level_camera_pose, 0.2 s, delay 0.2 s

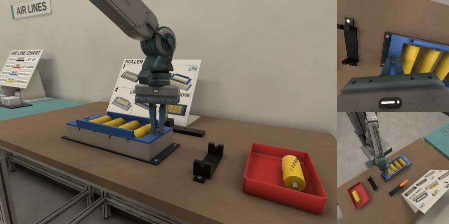R -26 171 510, 0 100 0, -98 0 20, 12. Base. Camera 239, 1 24 97, 100 -2 0
R494543377500600500402500520012 B500500500

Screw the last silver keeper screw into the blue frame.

R493543378500600500411500455023
